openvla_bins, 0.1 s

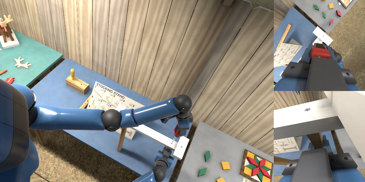R 184 352 1343, 33 -33 88, 89 43 -17, 23. L 225 188 1120, 14 61 78, 4 78 -62, 46. Base. Camera 1544, 15 -62 -77

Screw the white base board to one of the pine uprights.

128 128 128 128 128 128 0 128 127 126 128 128 128 98 128 128 128
